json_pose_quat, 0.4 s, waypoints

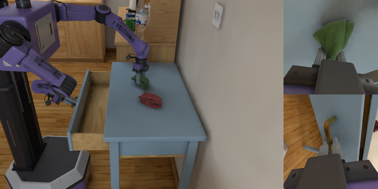R 204 58 652, 85 7 -52, 52 5 85, 12. L 586 157 765, 0 0 -100, -64 -77 0, 24. Base. Camera 599 -1100 1440, 0 85 -52, 100 2 4
{"right": {"position": [0.204, 0.058, 0.652], "rotation": [0.334, 0.590, 0.642, 0.358], "gripper": 0.012}, "left": {"position": [0.586, 0.157, 0.765], "rotation": [0.001, -0.940, 0.341, 0.000], "gripper": 0.024}, "base": [0.000, 0.000, 0.000]}

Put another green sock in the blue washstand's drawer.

{"right": {"position": [0.200, 0.057, 0.652], "rotation": [0.327, 0.592, 0.643, 0.358], "gripper": 0.000}, "left": {"position": [0.546, 0.154, 0.817], "rotation": [0.000, -0.958, 0.285, -0.001], "gripper": 0.023}}
